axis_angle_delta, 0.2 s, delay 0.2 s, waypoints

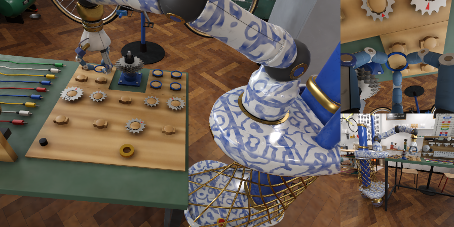R 580 -215 921, 0 0 -100, 61 -79 0, 36, tips 0 -27 133, 22 13 132, -22 13 132. Base. Camera 460 484 1401, -15 -69 -71, -99 13 8

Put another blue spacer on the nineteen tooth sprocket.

position: -0.5 0.0 2.1; rotation: 0.00 0.00 1.00 23.0; gripper: 2.1; thumb: 0.0 0.5 -0.2; index: -0.6 -0.4 -0.3; middle: 0.7 -0.4 -0.3
base: 0.0 0.0 0.0
